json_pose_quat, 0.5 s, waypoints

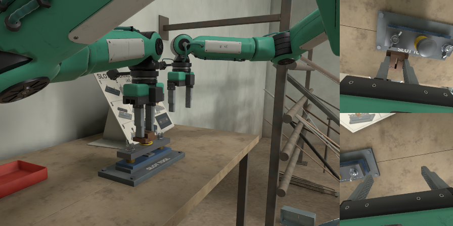R 629 -172 149, 0 0 -100, 22 -98 0, 110. L 526 85 121, 1 0 -100, 21 -98 0, 30. Base. Camera 41 507 274, 68 -72 -16, -73 -69 1
{"right": {"position": [0.629, -0.172, 0.149], "rotation": [0.002, -0.994, -0.108, -0.002], "gripper": 0.110}, "left": {"position": [0.526, 0.085, 0.121], "rotation": [0.002, 0.995, 0.104, 0.003], "gripper": 0.030}, "base": [0.000, 0.000, 0.000]}

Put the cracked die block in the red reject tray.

{"left": {"position": [0.643, 0.247, 0.121], "rotation": [0.000, 0.995, 0.105, 0.003], "gripper": 0.000}}
